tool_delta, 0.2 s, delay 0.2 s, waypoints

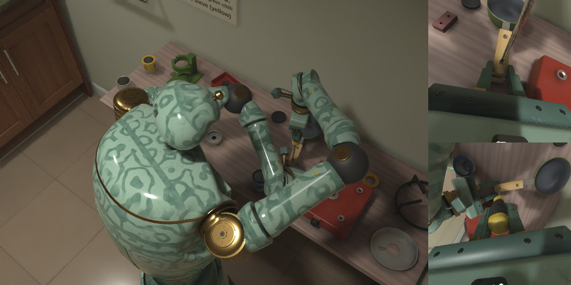R 213 1090 831, 0 100 0, 33 0 94, 28. L 207 1255 821, 31 60 73, 92 0 -39, 25. Base. Camera 1308, -3 81 59, 100 4 0

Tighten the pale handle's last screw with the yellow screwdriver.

R501502504500499433473 L501500500501500500475 B500500500
